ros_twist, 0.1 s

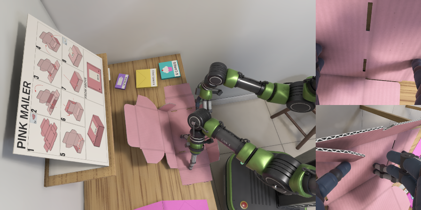R 500 -204 883, 8 66 -75, -37 72 59, 53, tips 0 -35 146, 12 35 147, -12 34 147. L 552 -30 838, 22 3 -98, -25 97 -2, 126, tips 0 75 145, 12 -75 147, -12 -74 147. Base. Camera 603 267 1966, 9 -42 -90, -99 -10 -5

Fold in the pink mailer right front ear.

right_twist: {linear: {x: 0.059, y: -0.046, z: 0.038}, angular: {x: -0.04, y: -0.06, z: -0.61}}
right_gripper: {position: 0.053}
right_thumb: {thumb_x: 0.000, thumb_y: 0.000, thumb_z: 0.000}
right_index: {index_x: 0.000, index_y: 0.000, index_z: 0.000}
right_middle: {middle_x: 0.000, middle_y: 0.000, middle_z: 0.000}
left_twist: {linear: {x: 0.000, y: 0.000, z: 0.000}, angular: {x: 0.00, y: 0.00, z: 0.00}}
left_gripper: {position: 0.118}
left_thumb: {thumb_x: 0.000, thumb_y: 0.000, thumb_z: 0.000}
left_index: {index_x: 0.000, index_y: 0.000, index_z: 0.000}
left_middle: {middle_x: 0.000, middle_y: 0.000, middle_z: 0.000}
cmd_vel: {linear: {x: 0.000, y: 0.000}, angular: {z: 0.00}}
